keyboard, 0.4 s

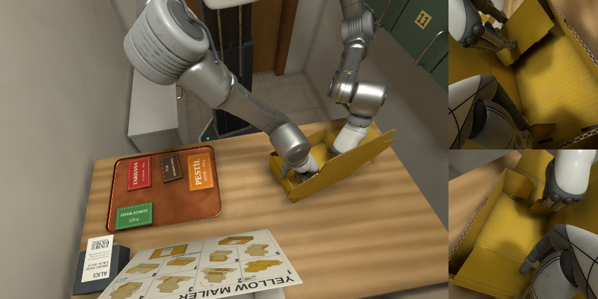R 174 677 310, -26 96 -7, 95 27 19, 23, tips 14 21 136, 17 75 136, 7 47 81, -11 44 71. L 363 690 370, 37 93 -10, 69 -20 69, 0, tips 17 -42 133, 18 -55 135, 7 -48 68, -11 -47 60. Base. Camera 751, -6 85 52, 100 7 0

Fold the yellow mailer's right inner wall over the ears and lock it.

R> d1 w1 x14
